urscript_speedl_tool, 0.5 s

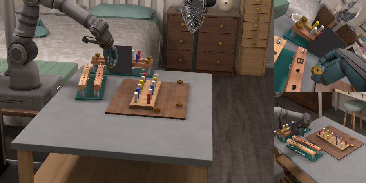R -107 581 1930, 0 100 0, 48 0 88, 18, tips 13 24 104, 18 56 105, 3 54 105. Base. Camera 662, 1 34 94, 100 -2 0

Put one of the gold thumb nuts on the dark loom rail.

speedl(in_tool([0.065, 0.026, -0.022, 0.01, 0.00, -0.72]), a=5)
rq_move(244)
set_thumb([0.000, 0.000, 0.000])
set_index([0.000, 0.000, 0.000])
set_middle([0.000, 0.000, 0.000])
set_base([0.000, 0.000, 0.000])
